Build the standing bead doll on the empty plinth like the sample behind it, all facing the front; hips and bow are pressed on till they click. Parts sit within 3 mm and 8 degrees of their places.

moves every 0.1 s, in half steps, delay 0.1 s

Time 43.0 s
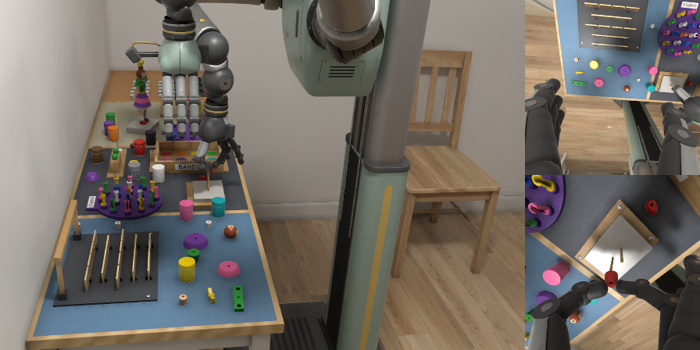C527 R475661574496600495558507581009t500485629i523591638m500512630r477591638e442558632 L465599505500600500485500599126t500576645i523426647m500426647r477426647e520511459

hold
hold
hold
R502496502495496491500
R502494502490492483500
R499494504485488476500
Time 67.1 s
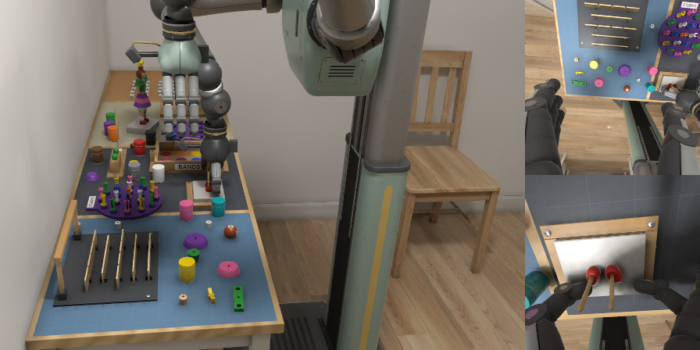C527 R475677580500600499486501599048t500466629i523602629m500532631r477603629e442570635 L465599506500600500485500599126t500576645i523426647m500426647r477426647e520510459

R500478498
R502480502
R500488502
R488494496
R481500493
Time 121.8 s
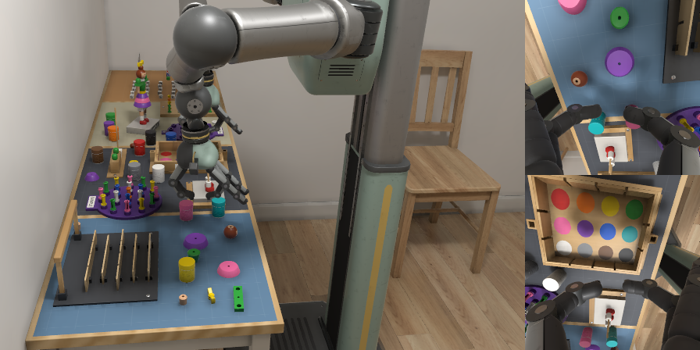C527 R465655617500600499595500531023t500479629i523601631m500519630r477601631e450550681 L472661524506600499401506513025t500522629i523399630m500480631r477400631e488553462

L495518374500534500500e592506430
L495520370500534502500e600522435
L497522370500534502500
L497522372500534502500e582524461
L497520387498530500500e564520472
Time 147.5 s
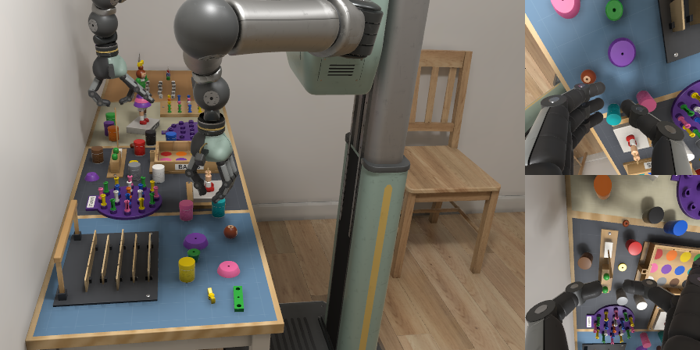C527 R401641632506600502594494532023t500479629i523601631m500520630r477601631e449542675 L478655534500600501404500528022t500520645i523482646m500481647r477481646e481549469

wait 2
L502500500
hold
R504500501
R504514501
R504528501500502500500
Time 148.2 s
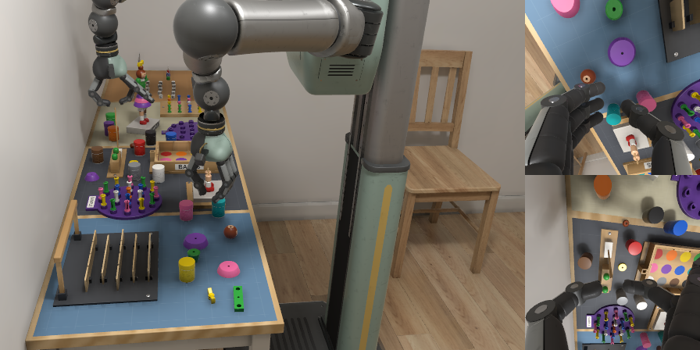C527 R401643633506600502594494532023t500479629i523601631m500520630r477601631e449542675 L478655534500600501404500528022t500520645i523482646m500481647r477481646e481549469

R502540502
R502546502
R502548500498500500500
R504546501
R504546501
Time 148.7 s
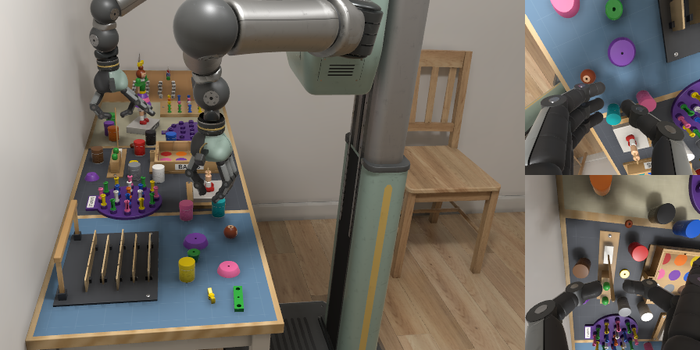C527 R401655633507600501595493532023t500479629i523601631m500520630r477601631e447550674 L478655534500600501404500528022t500520645i523482646m500481647r477481646e481549469

R502544500
R502534500
R502524500
R502510498
hold
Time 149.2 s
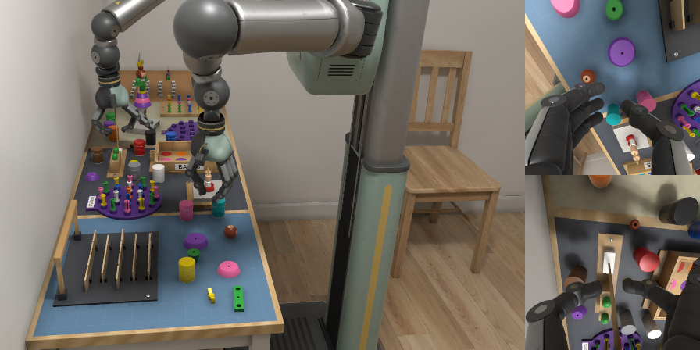C527 R401664633507600502595493531023t500479629i523601631m500520630r477601631e446555673 L478655534500600501404500528022t500520645i523482646m500481647r477481646e481549469

R504498501
hold
R502498500
hold
R502500500t500504500i500502498m500497500r500502498
R500502500t500505500m500495500
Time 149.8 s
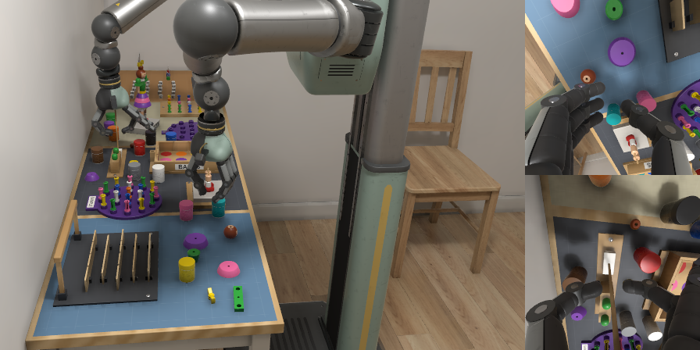C527 R401664633506600501595493531022t500479629i523601631m500519630r477601631e446555673 L478655534500600501404500528022t500520645i523482646m500481647r477481646e481549469

hold
Rt500504500m500495500
Rt500503500m500495500
Rt500503500
Rt500504499m500495500
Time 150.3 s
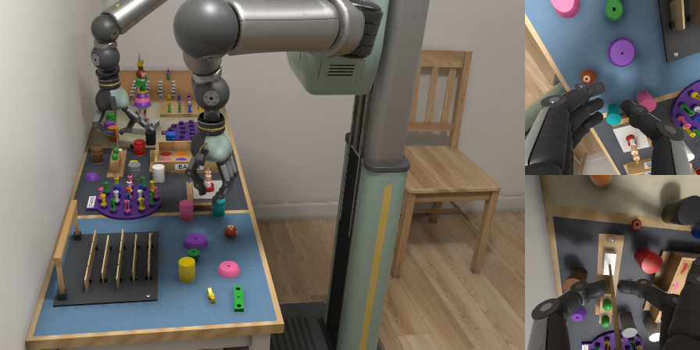C527 R401665633506600501595493532010t500485629i523600632m500512630r477600631e446555672 L478655534500600501404500528022t500520645i523482646m500481647r477481646e481549469

Rm500495500
Rt500504499m500495500
Rt500504500m500495500
Rt500504500m500496500
Rt500500499m500499499
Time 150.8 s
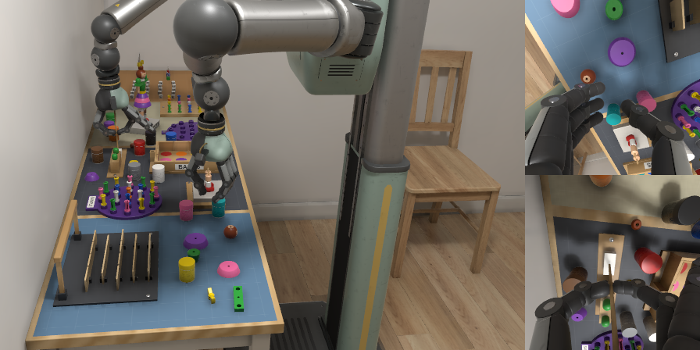C527 R401664633506600501595493531000t500489629i523600632m500507631r477600631e446555672 L478655534500600501404500528022t500520645i523482646m500481647r477481646e481549469

Rt500501498i500501499m500496497r500500499
Ri500497502m500495496r500497503
Rt500503498i500495504m500494497r500495504
Rt500501499i500499501m500498499r500499501
Rt500500501i500505496m500501501r500503497
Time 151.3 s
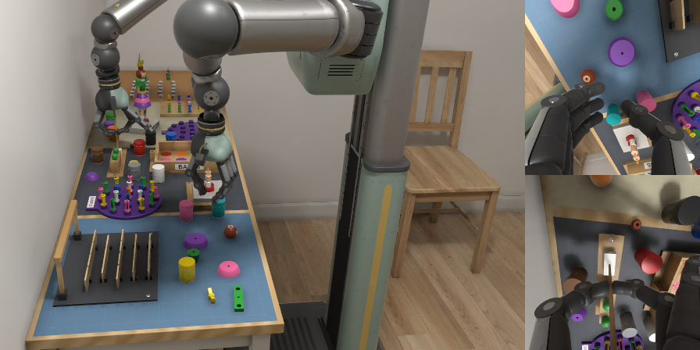C527 R401665633506600501595493531000t500488628i523594637m500506630r477596635e446555672 L478655534500600501404500528022t500520645i523482646m500481647r477481646e481549469

Rt500499501m500502501
hold
R502500502t500498500m500502500
Rt500498500m500502500r500504497
Rt500494500m500506500
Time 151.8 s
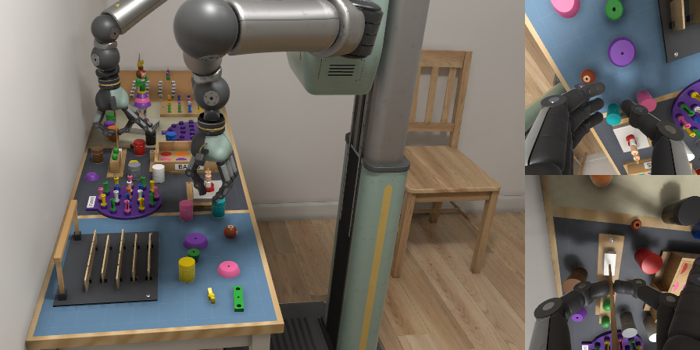C527 R401665633506600501595493531004t500487629i523600632m500509631r477596635e446555673 L478655534500600501404500528022t500520645i523482646m500481647r477481646e481549469

Rt500496500i500501499m500506500r500505495
Ri500502498r500505496
Rt500499500m500503500
Ri500503497
Rr500504497
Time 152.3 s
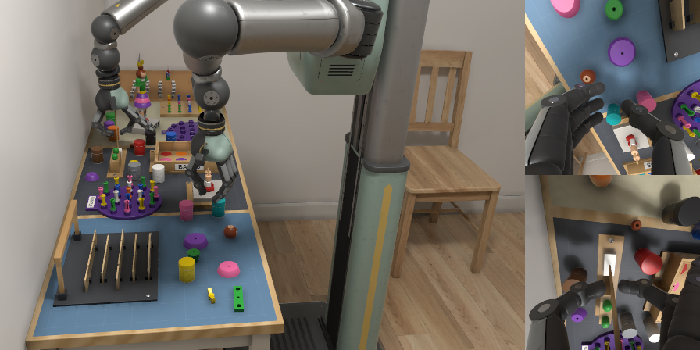C527 R401665633506600501595493531014t500483629i523599632m500515631r477600631e446555673 L478655534500600501404500528022t500520645i523482646m500481647r477481646e481549469

Ri500504496
R502496500t500505500i500503497m500496500
Rm500495500
Rt500505500m500495500
R504498501t500504500m500495500
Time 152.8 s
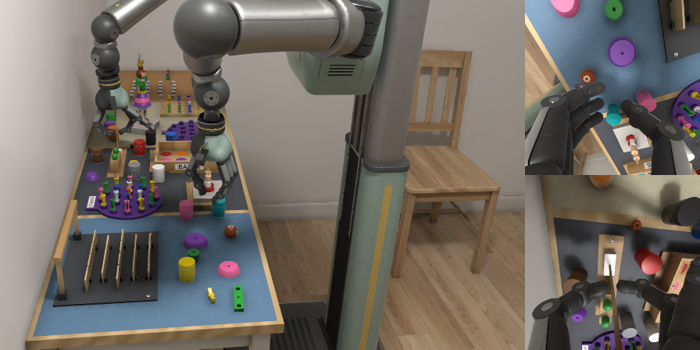C527 R401664633506600501595493531006t500487629i523599632m500511631r477603629e446555673 L478655534500600501404500528022t500520645i523482646m500481647r477481646e481549469

Rt500504500m500495500
Rm500495500
Rt500499499m500499499
R502498500t500501498i500503497m500497497r500498502
Rt500502498i500499500m500495496r500494505
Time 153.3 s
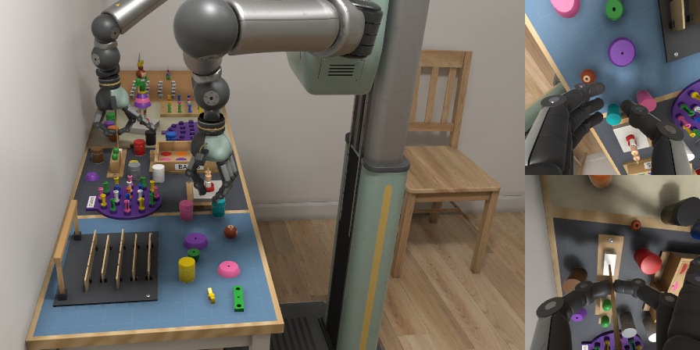C527 R401664633506600501595493531001t500489629i523598633m500507630r477602629e446555673 L478655534500600501404500528022t500520645i523482646m500481647r477481646e481549469

Ri500497503
R502498500i500496503r500494505
R502488500i500497502m500496498r500494505
R502470500i500497502r500494505e500480498
R506452497t500503499i500495503r500493505e502466498
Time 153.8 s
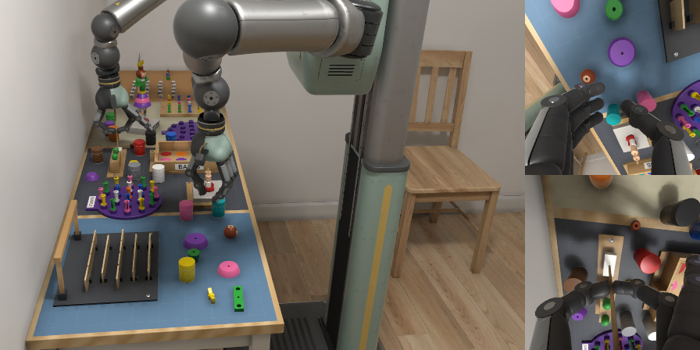C527 R401662633506600501595494532000t500489628i523593637m500507630r477594636e447553673 L478655534500600501404500528022t500520645i523482646m500481647r477481646e481549469

R513438492i500495503r500497502e505462505
R531432478e507468509
R558434461i500495503r500499501e509468511
R578448446
R590458435i500495502
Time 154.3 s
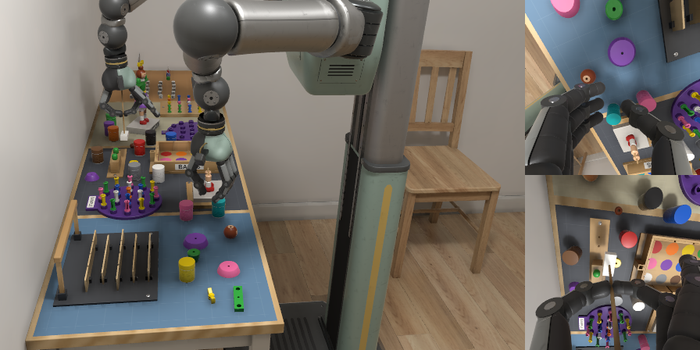C527 R412646625506600501595494531000t500489628i523586641m500507630r477591639e449543677 L478655534500600500404500528022t500520645i523482646m500481647r477481646e481549469

R599468429500498500500r500501500
R601476427i500497501e494478471
R599482429e492468456
R601486429e488476452
R603490427498498498500
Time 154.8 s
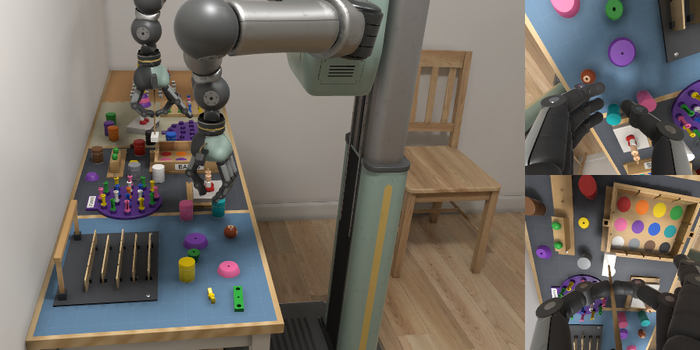C527 R439639605506600502594494532000t500489628i523582642m500507630r477590639e448537669 L478655534500600501404500528022t500520645i523482646m500481647r477481646e481549469

R603496427
R599500429
R601502429
R594508434
R581512442
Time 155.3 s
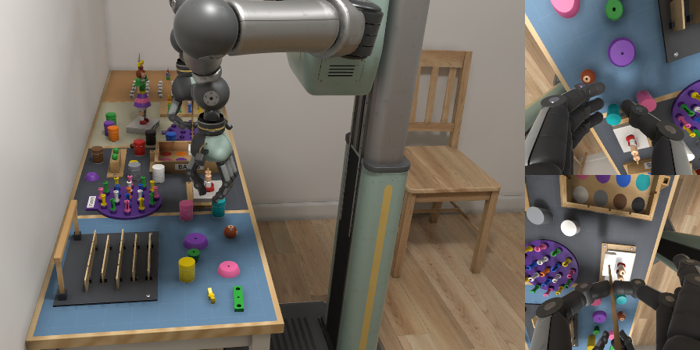C527 R466640585506600501594494533000t500489628i523582643m500507630r477590639e443539648 L478655534500600501404500528022t500520645i523482646m500481647r477481646e481549469

R563514456e497512433
R542516473500498500500
R522514489
R508508497
hold
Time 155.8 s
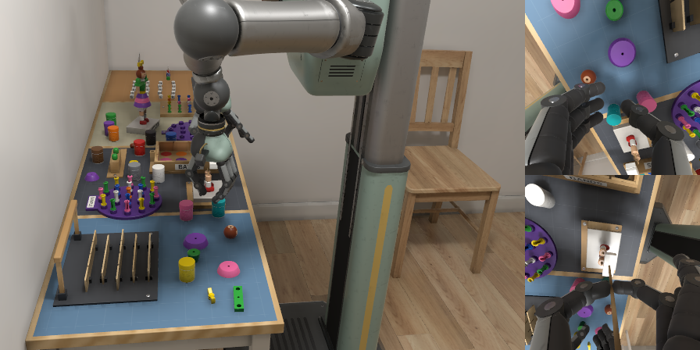C527 R476644578506600502594493534000t500489628i523582643m500507630r477590639e443542636 L478655534500600501404500528022t500520645i523482646m500481647r477481646e481549469

R501498504498500500500
hold
R502498502
hold
hold
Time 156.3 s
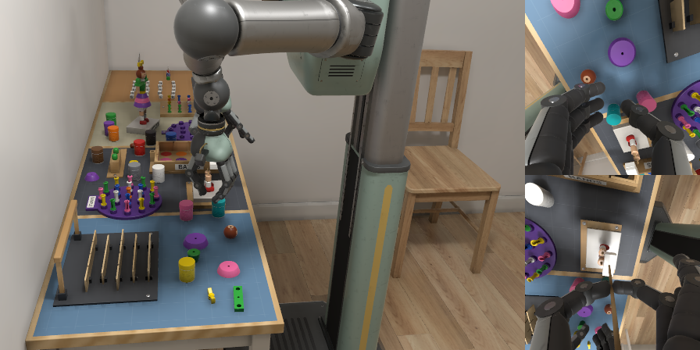C527 R476644578507600501594493534000t500489628i523582643m500507630r477590639e443542637 L478655534500600501404500528022t500520645i523482646m500481647r477481646e481549469

hold
hold
R497500504
R494502503
R492502501500498498500
